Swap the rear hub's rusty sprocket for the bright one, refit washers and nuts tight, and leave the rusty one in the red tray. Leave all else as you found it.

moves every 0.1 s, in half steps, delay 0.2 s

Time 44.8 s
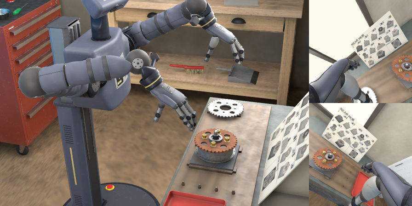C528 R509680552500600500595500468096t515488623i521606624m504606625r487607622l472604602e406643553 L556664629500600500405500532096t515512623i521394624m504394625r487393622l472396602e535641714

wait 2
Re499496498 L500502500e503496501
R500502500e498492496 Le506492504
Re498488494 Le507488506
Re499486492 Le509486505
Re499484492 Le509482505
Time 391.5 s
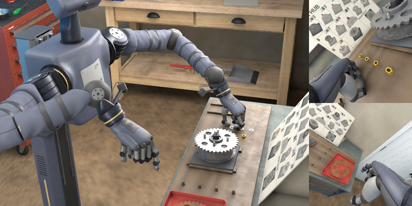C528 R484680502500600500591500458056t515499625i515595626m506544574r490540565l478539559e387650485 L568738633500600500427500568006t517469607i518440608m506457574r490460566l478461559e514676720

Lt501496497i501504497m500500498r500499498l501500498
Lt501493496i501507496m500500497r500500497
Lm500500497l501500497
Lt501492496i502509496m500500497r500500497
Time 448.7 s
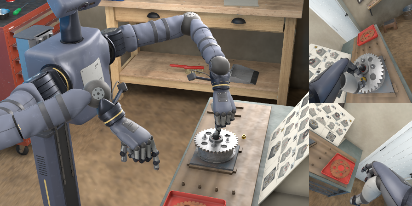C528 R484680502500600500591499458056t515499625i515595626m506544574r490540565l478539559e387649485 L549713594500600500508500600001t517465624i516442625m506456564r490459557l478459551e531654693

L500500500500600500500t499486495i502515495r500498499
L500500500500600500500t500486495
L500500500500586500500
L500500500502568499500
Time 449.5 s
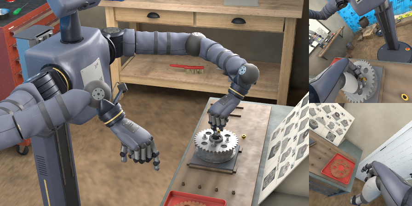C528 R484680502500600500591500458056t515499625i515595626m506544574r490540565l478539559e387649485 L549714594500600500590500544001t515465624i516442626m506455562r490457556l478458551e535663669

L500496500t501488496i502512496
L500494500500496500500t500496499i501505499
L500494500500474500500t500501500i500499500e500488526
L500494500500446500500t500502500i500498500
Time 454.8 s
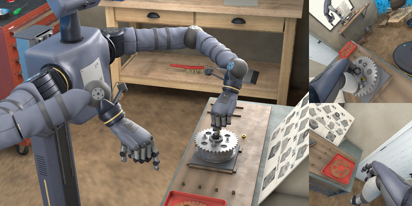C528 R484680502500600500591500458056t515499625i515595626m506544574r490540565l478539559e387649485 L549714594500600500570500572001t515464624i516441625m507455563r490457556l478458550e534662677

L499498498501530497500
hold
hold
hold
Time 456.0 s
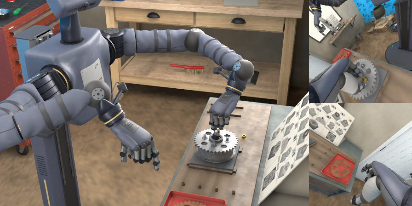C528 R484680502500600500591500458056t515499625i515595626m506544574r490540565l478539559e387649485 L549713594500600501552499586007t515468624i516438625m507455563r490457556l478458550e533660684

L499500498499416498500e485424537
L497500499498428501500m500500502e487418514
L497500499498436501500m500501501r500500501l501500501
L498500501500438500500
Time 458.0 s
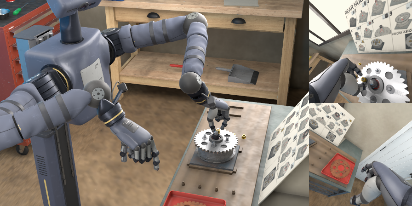C528 R484680502500600500591500458056t515499625i515595626m506544574r490540565l478539559e387649485 L549713594500600500410500456009t515470624i515436625m506457574r490460566l479461560e533640659

L500500500t500495500i500504500
L500504500
L500506500t500495500i500504500
L500504500500502500500t500495500i501504500
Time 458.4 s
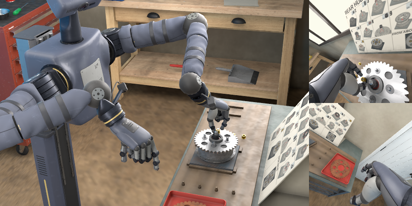C528 R484680502500600500591500458056t515499625i515595626m506544574r490540565l478539559e387649485 L549713594500600500410500457004t515467624i515439625m506457574r490460566l479461560e533640659

L500500500500512500500t500495500i501504500e499492507
L501500502500534500500t500498499i500502499
L501500502500558500500t501493497i501507497m500500498r500500499l500499498
L501500502500580500500t501488495i502513495m500500497r500500497l501500497e500492572
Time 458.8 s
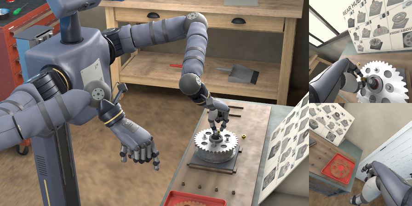C528 R484680502500600500591500458056t515499625i515595626m506544574r490540565l478539559e387650485 L549713593500600500404500473002t515465625i516440625m506457574r490460566l479461560e533639661

L501500502498596501500t501486495
L500498500498602501500m500500497r500500497l501500497e492500595
L500498500498602501500m500500497r500500497
L500498500498598501500m500500497l500500498e486502575
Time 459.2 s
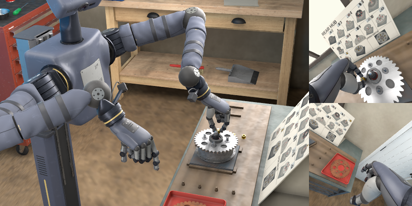C528 R484680502500600500591500458056t515499625i515595626m506544574r490540565l478539559e387649485 L549714594500600501406499534001t516465624i516441625m506457571r490460563l479461557e532639678

L501500502498592501500m500500497r500500497l500500498e485488552
L500498500498580501500
L500498500498566501500i502512496m500500497r500499497l500499498
L502498499498560501500
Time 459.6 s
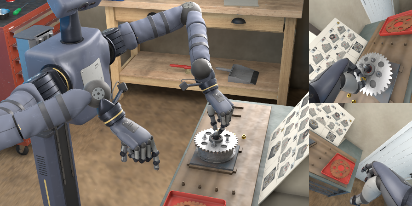C528 R484680502500600500591500458056t515499625i515595626m506544574r490540565l478539559e387649485 L548714594500600501448499586000t516464624i516441625m507456567r490460560l479461554e529637690

L502498499497560499500m500500497r500499498l500499498e505550517
L502498499497562499500e509576516
L500498500500562500500e510582502
L500498500502572499500m500499499r499499499l500499499e513586484
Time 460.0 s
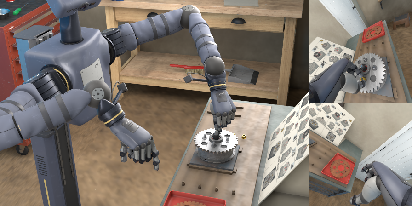C528 R484680502500600500591500458056t515499625i515595626m506544574r490540565l478539559e387650485 L549714594500600500491500600001t516464624i516442625m507456564r490459557l478460552e530647693

L500500500502588499500
L500500500500598500500t499489497i502510497m500499499r500499499l500499499
L500500500498602501500t500488496i502511496r500498499
L500500500500594500500t500487496i502512496
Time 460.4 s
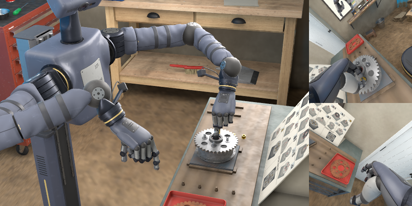C528 R484680502500600500591500458056t515499625i515595626m506544574r490540565l478539559e387649485 L549714594500600500551500586001t516464624i516441625m507455563r490458556l478459551e533661685

L499498498500576500500
L499498498502552499500e502496447
hold
L500498500501506497500
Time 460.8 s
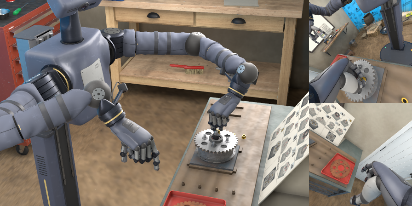C528 R484680502500600500591500458056t515499625i515595626m506544574r490540565l478539559e387649485 L549714593499600500590501544001t516465624i517442625m507455563r490457556l478458551e535663670

hold
hold
L500496500t500493498i500506498
L500494500500496500500t500501500i500501500
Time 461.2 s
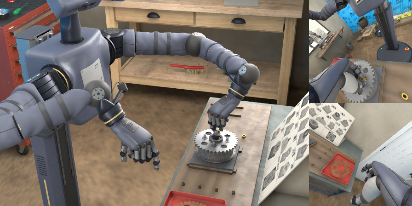C528 R484680502500600500591500458056t515499625i515595626m506544574r490540565l478539559e387649485 L549713594500600500590500543001t516464624i517441625m507455563r490457556l478458551e535663669

L500494500500472500500t500502500i500499500
L500496500500444500500t500503500i500497500e497492555
L499498503500418500500t500503500i500496500
L499500503500400500500
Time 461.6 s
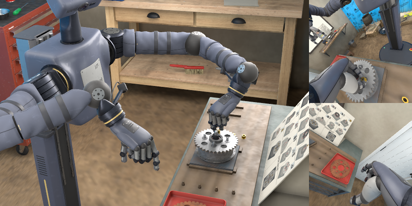C528 R484680502500600500591500458056t515499625i515595626m506544574r490540565l478539559e387649485 L549713593500600500574500567005t516467624i516439625m507455563r490457556l478458551e535662675

L499500503500400500500t500503500m500500502r500501502l500501501e485470582
L500500500499406498500i499499500m500501506r500503503l501503503e485436556
L499500498499414498500r500503504l501502505e485416537
L497500499498426501500m500500502r500502503e487424516
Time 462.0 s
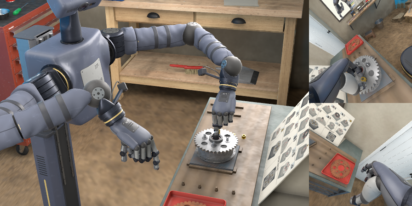C528 R484680502500600500591500458056t515499625i515595626m506544574r490540565l478539559e387650485 L549713594501600501511499599008t515470624i516438625m507456566r490459558l478460553e532654691

L498500501498434501500m500500502
L498502501500436500500i499498500r500500502l500500501e495466498
L500500500500436500500l500500502
L500500500500434500500m500500502r500500502
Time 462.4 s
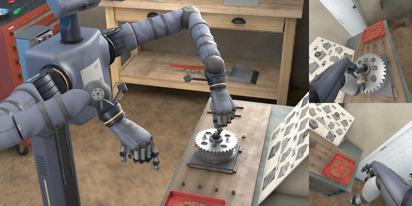C528 R484680502500600500591500458056t515499625i515595626m506544574r490540565l478539559e387649485 L549713594500600501467499595009t515471624i515436625m507456569r490460561l478461556e530642692

L502498499500430500500m499500502r500500502
L501498497500420500500m499500502r500500502l501500502
L499500498500408500500m500500502r500500502e513494438
L499500498499398498500m500500502r500500502
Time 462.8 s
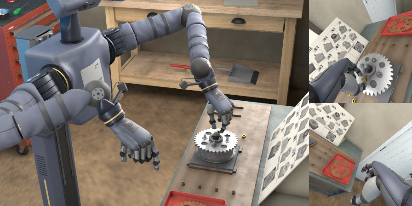C528 R484680502500600500591500458056t515499625i515595626m506544574r490540565l478539559e387649485 L549713594499600500418499558010t515471624i515435625m506456571r490460563l479461558e531641687

L502500499502392499500m500500502r500500502l500500501e511494402
L502500499502396499500m500500502
L499498498502410499500
L498500501501432502500e499506437
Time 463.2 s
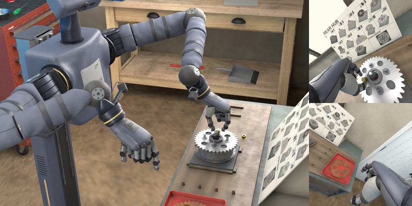C528 R484680502500600500591500458056t515499625i515595626m506544574r490540565l478539559e387650485 L549713593500600499401500486010t515471624i515435625m506457573r490460566l479461559e533640669

L499502503501454502500
L499500503502474499500
L498500501502490499500
hold
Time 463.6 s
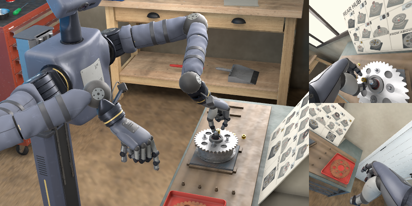C528 R484680502500600500591500458056t515499625i515595626m506544574r490540565l478539559e387649485 L549713594500600500409500458010t515471624i515435625m507457574r490460566l479461559e533641660

hold
L500504500t500495500i501504500
L500506500
Li500504500
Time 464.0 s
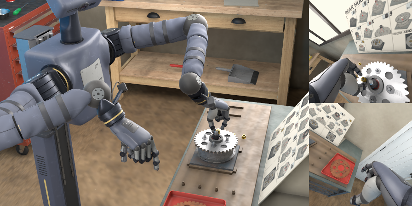C528 R484680502500600500591500458056t515499625i515595626m506544574r490540565l478539559e387649485 L549713594500600500410500457007t515469624i516437625m507457574r490460566l479461559e533641659

L500502500500506500500t500495500i500504500
L500500500500526500500t499500500i500504500
L500500500498550501500t500499500i500501500
L501500502499576503500t500494498i501505498e499490565
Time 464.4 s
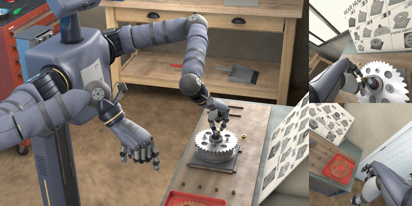C528 R484680502500600500591500458056t515499625i515595626m506544574r490540565l478539559e387649485 L549713593500600500405500469003t515466625i515440626m507457574r490460566l479461559e533641661

L501500502500594500500t501488496i502510496m500500497r500500497l500500497
L499498503500600500500t501485495i502514495l501500497e493498590
L499498503498602501500m500500497r500500497
L500498500498600501500m500500497r500500497l501499498e486504580
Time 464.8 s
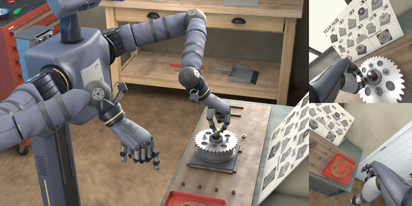C528 R484680502500600500591500458056t515499625i515595626m506544574r490540565l478539559e387649485 L549714594500600501404499528001t516465624i516441625m507456572r490460563l479461557e533640677

L498500501498596501500m500500497l501500498e485492556
L500498500498584501500m500500497r500500497l500500498
L501498502498570501500m500500497r500500497l500500498
L501498502498564501500
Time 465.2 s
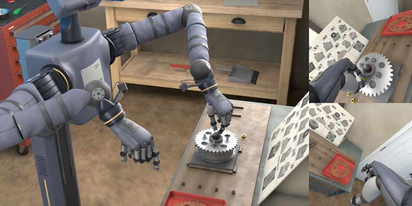C528 R484680502500600500591500458056t515499625i515595626m506544574r490540565l478539559e387649485 L548714594500600501450499587001t515464624i516441625m507456568r490460560l479460555e530640690

L502498499497562499500m500500497r500499498l500499498
L502498499497562499500e508560508
L500498500500564500500m500500497r500499498l500499498e510582502
L500498500500570500500e512584486
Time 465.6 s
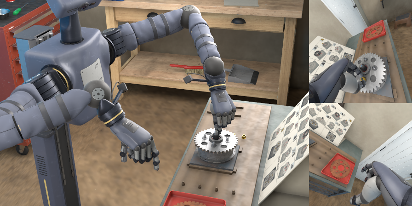C528 R484680502500600500591499458056t515499625i515595626m506544574r490540565l478539559e387650485 L549714594500600500489500599001t516465624i516442625m507456565r490459558l479460553e530646693

L498500501500584500500t500489496i502510496m500499498r499499499l500499499
L498500501500596500500t499492497i501507498l500499499
L500500500500600500500r500498499
L500500500500596500500t500491497i501509497e513514412
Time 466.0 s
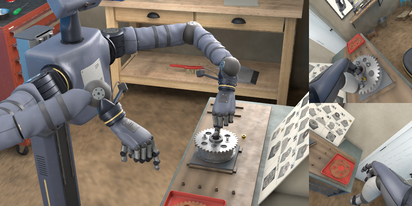C528 R484680502500600500591500458056t515499625i515595626m506544574r490540565l478539559e387649485 L549713594500600500548500588001t516464624i516441625m507455563r490459556l478458551e533660686

L500500500500580500500t501489497i502511497
L500498500500556500500t501488496i502512496
L498498501502528499500t501486495i502513495
Lr499500500
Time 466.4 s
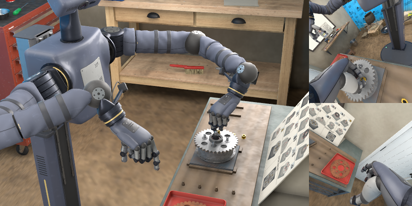C528 R484680502500600500591500458056t515499625i515595626m506544574r490540565l478539559e386649485 L549713593499600499589501545002t516465624i516442625m507455563r490457556l478458551e535663670

hold
hold
hold
hold
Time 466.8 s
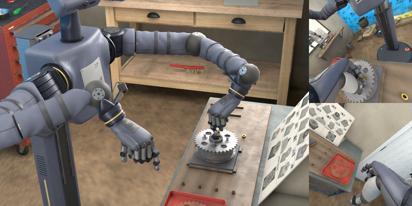C528 R484680502500600500591500458056t515499625i515595626m506544574r490540565l478539559e386649485 L549714594500600500590500544001t515464624i516442625m507455563r490457556l478458551e535663669

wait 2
L498494501t500492498i501507498
L498492501500496500500t500499500i500501500
L498492501500474500500t500501500i500499500
L498496501499446498500t500502500i500497500
L499500503499418498500t500503500i499496500e491496582
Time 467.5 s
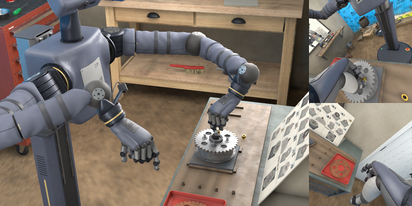C528 R484680502500600500591500458056t515499625i515595626m506544574r490540565l478539559e386649485 L549712593500600500583500556002t515465624i516441625m507455563r490457556l478458551e535662671

L501500502500400500500t500503500
L501500502498398501500t500503500m500500502r500501502l500501501e485468582
Re502508499 L499500498498406501500i500499500m500501505r500501504l500502504e485438561
L499498498500416500500t500502500i500499500m500503506l501503504e486416539
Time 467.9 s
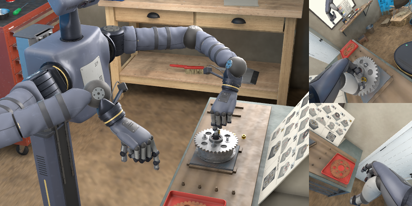C528 R484681502500600500591500458056t515499625i515595626m506544574r490540565l478539559e386649485 L549713594500600501527499596008t515469624i515438625m507455564r490458557l478459551e532659688

L500498500499428498500m499501507r500501506l501501505
L499502503500436500500i500499500e491446508
L498500501498438501500m500499504r500501505l500500503e493448494
L500500500500436500500
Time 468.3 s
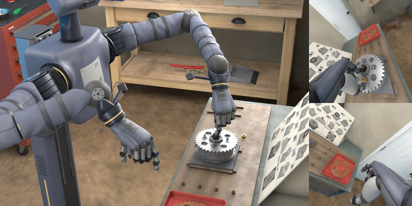C528 R483680502500600500591500458056t515499625i515595626m506544574r490540565l478539559e387649485 L549712594500600501480499598009t515470624i515436625m506457571r490459563l478461556e530644693

L499500498500434500500m500500502l500500502
L499500498500434500500m500500502r500500501
L500498500500426500500e508494462
L502498499500412500500l501500501
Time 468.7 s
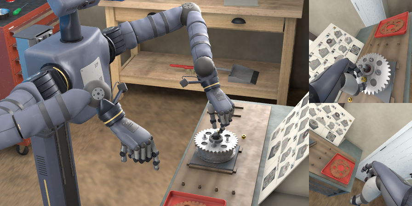C528 R484680502500600500591500458056t515499625i515595626m506544574r490540565l478539559e387649485 L548713594500600501437499577009t515470624i515436625m506457573r490460565l478461559e530639690

L502500499500400500500e513492423
L499500498500392500500
L499498498502394499500e507498399
L499502498502408499500
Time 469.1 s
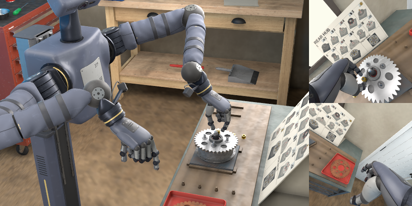C528 R484680502500600500591500458056t515499625i515595626m506544574r490540565l478539559e387649485 L549712594499600499401499517009t515470624i515436625m507457574r490460566l479461559e533638675

L500500500502426499500
L499500503503450501500
L498500501503470501500
hold
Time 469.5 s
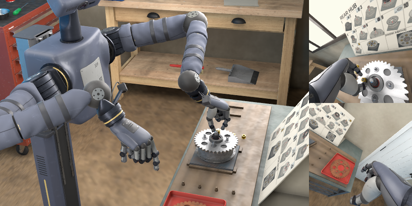C528 R484680502500600500591500458056t515499625i515595626m506544574r490540565l478539559e387649485 L549712594500600500408500460009t515470624i515436625m507457574r490460566l479461559e533640661

L498500501500496500500
hold
hold
hold
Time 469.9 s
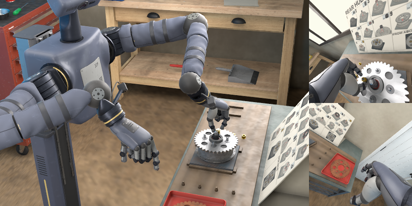C528 R484680502500600500591500458056t515499625i515595626m506544574r490540565l478539559e387649485 L548712594500600500410500456009t515470624i515436625m507457574r490460566l479461559e533640659

hold
L502502499
Le498494496
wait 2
L500502500t500498500i500501500
